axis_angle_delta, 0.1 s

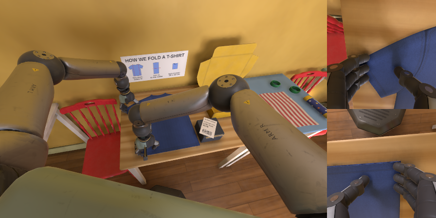R 356 152 18, 0 1 -100, -38 93 1, 45, tips 0 -32 145, 23 30 146, 0 30 146, -23 30 146. L 604 342 20, 0 -1 -100, 37 -93 0, 46, tips 0 33 145, 23 -31 147, 0 -31 147, -23 -31 147. Base. Head 11 52. Camera 129 17 685, 61 12 -79, 20 -98 0

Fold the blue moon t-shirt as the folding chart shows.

right position: -0.1 0.0 -0.2; rotation: 0.25 0.96 0.13 0.2; gripper: 4.2; thumb: 0.0 0.2 0.0; index: 0.0 -0.3 0.0; middle: 0.0 -0.3 0.0; ring: 0.0 -0.3 0.0
left position: 0.0 0.0 -0.1; gripper: 4.2; thumb: 0.0 -0.4 0.0; index: 0.0 0.3 0.0; middle: 0.0 0.3 0.0; ring: 0.0 0.3 0.0
base: 0.0 0.0 0.0
head: -0.2 0.0
